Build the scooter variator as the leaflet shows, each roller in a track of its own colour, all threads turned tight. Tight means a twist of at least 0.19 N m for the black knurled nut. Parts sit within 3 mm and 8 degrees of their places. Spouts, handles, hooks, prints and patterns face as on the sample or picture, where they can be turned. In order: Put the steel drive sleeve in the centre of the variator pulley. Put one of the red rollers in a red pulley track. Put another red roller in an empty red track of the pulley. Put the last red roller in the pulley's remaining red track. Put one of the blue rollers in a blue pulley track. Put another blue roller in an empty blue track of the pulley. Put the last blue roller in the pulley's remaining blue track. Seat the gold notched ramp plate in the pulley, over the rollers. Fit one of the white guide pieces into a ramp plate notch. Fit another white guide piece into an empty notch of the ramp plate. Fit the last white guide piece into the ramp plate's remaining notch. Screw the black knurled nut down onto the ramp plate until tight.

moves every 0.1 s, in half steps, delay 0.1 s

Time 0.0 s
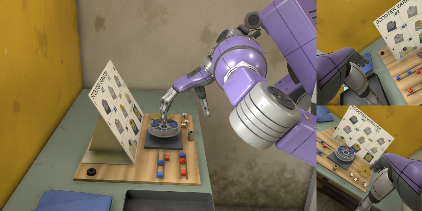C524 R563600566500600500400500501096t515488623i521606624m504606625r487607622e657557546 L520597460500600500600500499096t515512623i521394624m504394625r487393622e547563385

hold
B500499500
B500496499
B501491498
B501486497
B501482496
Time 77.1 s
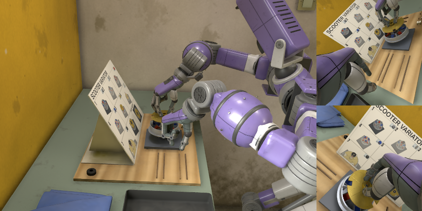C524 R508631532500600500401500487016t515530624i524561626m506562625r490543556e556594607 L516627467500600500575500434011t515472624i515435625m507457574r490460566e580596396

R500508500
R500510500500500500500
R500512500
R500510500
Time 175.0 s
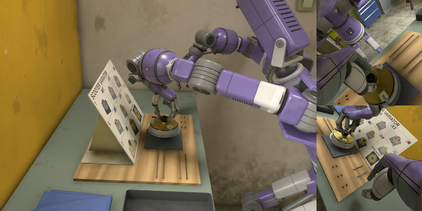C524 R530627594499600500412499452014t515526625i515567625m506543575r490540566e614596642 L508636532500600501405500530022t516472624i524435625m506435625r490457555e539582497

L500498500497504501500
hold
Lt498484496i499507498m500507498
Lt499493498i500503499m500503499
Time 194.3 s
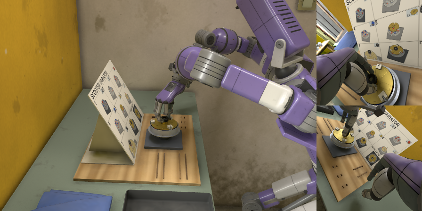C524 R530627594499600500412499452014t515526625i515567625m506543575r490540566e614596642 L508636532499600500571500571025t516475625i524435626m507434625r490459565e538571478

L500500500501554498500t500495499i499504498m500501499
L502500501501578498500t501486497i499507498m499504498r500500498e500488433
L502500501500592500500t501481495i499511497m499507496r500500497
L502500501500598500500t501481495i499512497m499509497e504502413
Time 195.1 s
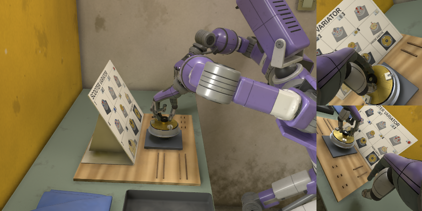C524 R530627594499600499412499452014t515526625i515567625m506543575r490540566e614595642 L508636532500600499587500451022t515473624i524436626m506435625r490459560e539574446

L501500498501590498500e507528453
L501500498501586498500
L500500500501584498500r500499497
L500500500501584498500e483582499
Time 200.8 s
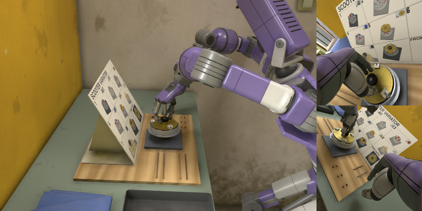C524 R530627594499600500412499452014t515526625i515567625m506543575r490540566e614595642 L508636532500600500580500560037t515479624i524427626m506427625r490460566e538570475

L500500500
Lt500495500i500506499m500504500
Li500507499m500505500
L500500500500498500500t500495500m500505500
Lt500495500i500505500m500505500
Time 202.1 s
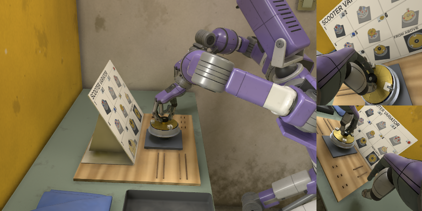C524 R530627594499600500412499452014t515526625i515567625m506543575r490540566e615595642 L508637532500600500600500501022t515472624i524434625m505435625r490459563e538571459

L500502500500604500500t503468487i498516495m500514494e511522407
L500504500501604498500t504467486i497517494m500515493r500499497
L500504500498598499500
L500504500500590500500r500499497e505528463
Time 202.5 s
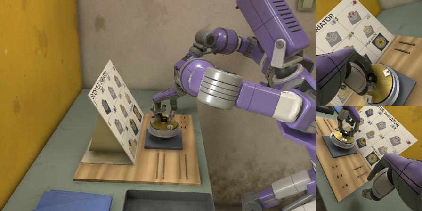C524 R530627594499600500412499452014t515526625i515567625m506543575r490540566e614595642 L508637532500600500579500438021t515471624i524434625m506435624r490459559e540577442

L500504500500584500500
L502504501501578498500
L502506501501570498500r500499498
L502506501500546500500
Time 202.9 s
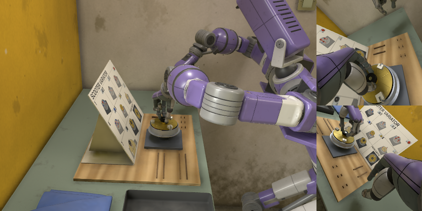C524 R530627594499600500412499452014t515526625i515567625m506543575r490540566e615595642 L508637532499600500530501405021t515471624i523434625m506435624r490458557e539585439

L502504501498522499500
hold
hold
L502506501498534499500
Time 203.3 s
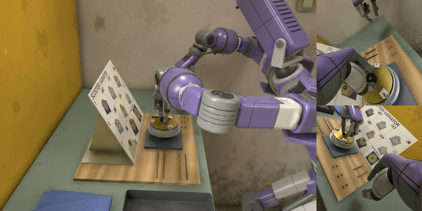C524 R530627594499600500412499452014t515526625i515567625m506543575r490540566e614595642 L508637532499600501514501401021t516471624i523434625m506435624r490457556e538587439

L502506501498568499500
L502506501499580497500e477532553
L502506501499576497500
L504506502498548499500t501468486i498518494m500515494
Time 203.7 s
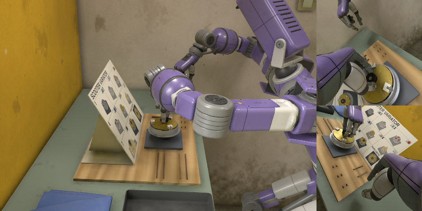C524 R530627594499600500412499452014t515526625i515567625m506543575r490540566e614596642 L508637532499600501468501405021t517471624i523434625m506435624r490457556e534594448

hold
hold
hold
L504506500496546498500t498468486m499514494
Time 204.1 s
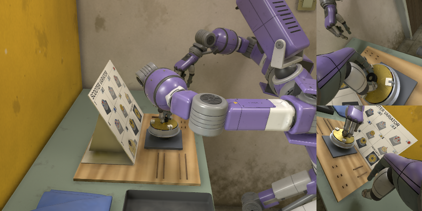C524 R530627594499600500412499452014t515526625i515567625m506543575r490540566e614596642 L507637532499600501456501410021t518471624i523434625m506436624r490457556e534594450

L504506500496584498500e487508588
L504506500496564498500
L504506500498524499500
hold
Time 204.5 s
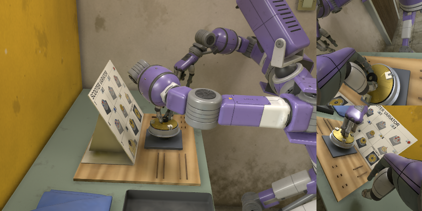C524 R530627594499600500412499452014t515526625i515567625m506543575r490540566e614595642 L507637532499600501425500434021t520471624i523434625m505437624r490457556e532595462

Lt495468487
L505506498496506498500
L505506498496530498500
L505506498496550498500t494468487m501512495
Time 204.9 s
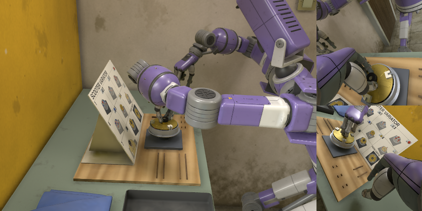C524 R530627594499600500412499452014t515526625i515567625m506543575r490540566e615595642 L508637532499600501422500437021t519471624i523434625m505437624r490457556e532595465

L505506498498538499500
L503506497498516499500t492468486
hold
hold
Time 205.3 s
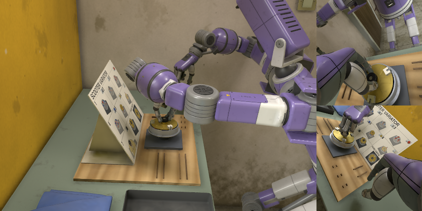C524 R530627594499600500412499452014t515526625i515567625m506543575r490540566e615595642 L508637533499600502411500454021t520471624i523434625m505437624r490457556e532595470

Lt496476492i499515496m500509497
Lt497491498i500505499m500503499
Lt500501500i500499500m500499500
Li500499500m500498500
Lt499502500i500498500m500498500
Lt499502500i500498500m500498500
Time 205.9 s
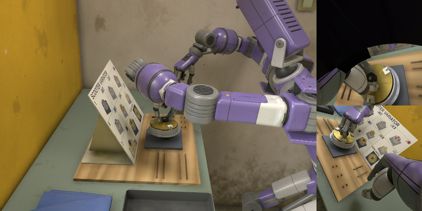C524 R530627594499600500412499452014t515526625i515567625m506543575r490540566e615595642 L508638532499600501411500455025t521473624i523431625m505435625r490457556e532596470

L503502499t499507500i500494500m501494500r500501502
Lt497512500i500489500m501487500r500501505
Lt496515500i501486500m502481500r500501506
Lt496511500i501490500m501487501r500501505
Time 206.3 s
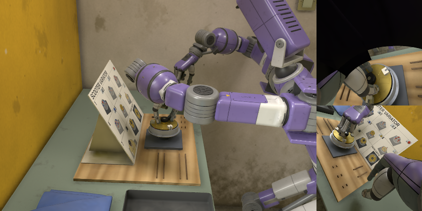C524 R530627594499600500412499452014t515526625i515567625m506543575r490540566e615595642 L508638532500600501411500455046t518484624i523421626m506423625r490458560e532596470

Li501496500r500501505
Lm500495501r500501504
Lm500495501
Lt499500500m500494501r500500502
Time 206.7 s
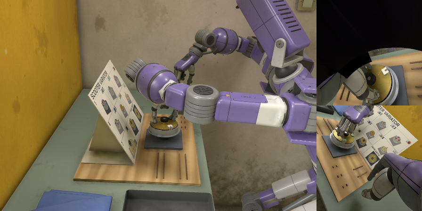C524 R530627594499600500412499452014t515526625i515567625m506543575r490540566e614595642 L508638532500600501411500455056t516490624i524417626m506420625r490460565e532596470

hold
L501496503m500493501
L501488503m500493501
L502480501m500494501
L501472498m500499500
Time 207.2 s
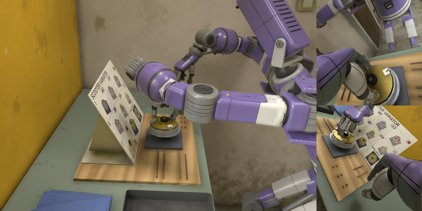C524 R530627594499600500412499452014t515526625i515567625m506543575r490540566e615595642 L508635532500600501410500455060t515490624i524417626m506413626r490460566e532594471

L502468486500492500500m500503500e500478478
L505468472500482500500
L508468451500472500500m500503500
L510472435500468500500
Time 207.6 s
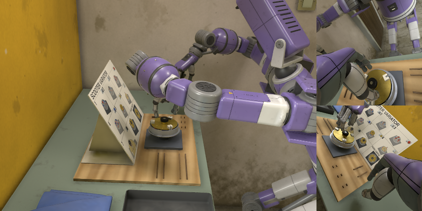C524 R530627594499600500412499452014t515526625i515567625m506543575r490540566e614596642 L509628526499600500417500445058t515490624i524417626m506416626r490460566e533591461

L512480427500466500500
L512484425501466498500e528492399
L513486423499466497500
L514490421499464497500
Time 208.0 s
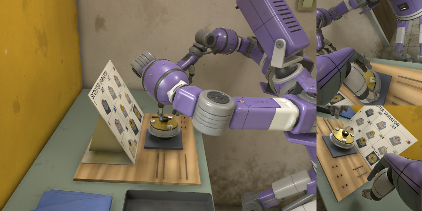C524 R530627594499600499412499452014t515526625i515567625m506543575r490540566e615595642 L512624510499600500434500425058t515490624i524417626m506416626r490460566e538589439

L511494422500464500500
L511496424500466500500
L512500425500466500500e552502424
L512506427500466500500e556500428
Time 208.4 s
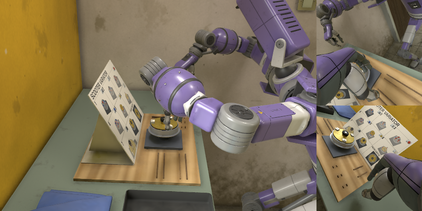C524 R530627594499600499412499452014t515526625i515567625m506543575r490540566e615595642 L514623493499600500456500410058t515490624i524417626m506416626r490460566e549590420

L511510439501466498500
L508514456501466498500
L503516473498470499500
L501514487498478499500
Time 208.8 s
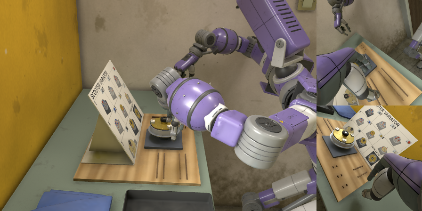C524 R530627594499600500412499452014t515526625i515567625m506543575r490540566e615595642 L516626483500600500480500402058t515490624i524417626m506416626r490460566e559592409

L502508496500490500500
hold
hold
L499500502500500500500
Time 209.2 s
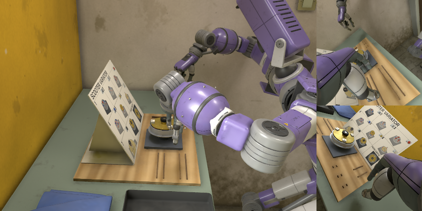C524 R530627594499600500412499452014t515526625i515567625m506543575r490540566e615595642 L516627482500600500485500401058t515490624i524417626m506416626r490460566e560592408

hold
hold
hold
hold
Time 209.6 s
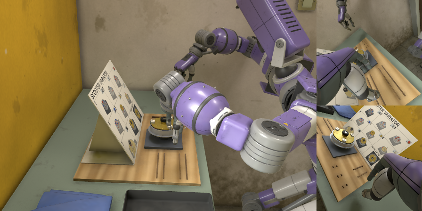C524 R530627594499600500412499452014t515526625i515567625m506543575r490540566e615595642 L516627482500600500485500401058t515490624i524417626m506416626r490460566e560592408

hold
hold
hold
hold
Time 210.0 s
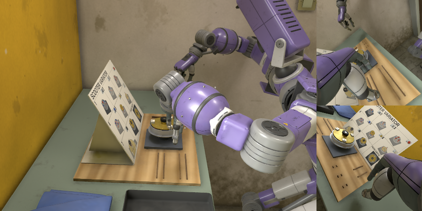C524 R530627594499600500412499452014t515526625i515567625m506543575r490540566e615595642 L516627482500600500485500401058t515490624i524417626m506416626r490460566e560592408

done
